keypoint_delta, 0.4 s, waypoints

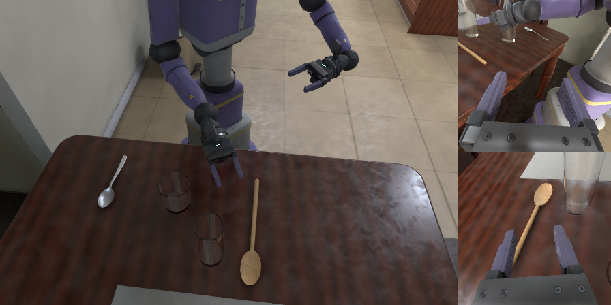R 8 649 469, 34 37 -86, -94 13 -32, 46. L 219 593 785, -88 9 -47, -47 -5 88, 68. Camera 765, 1 76 65, 100 -1 0

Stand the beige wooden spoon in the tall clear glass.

R585502488446589529439580558 L500500500
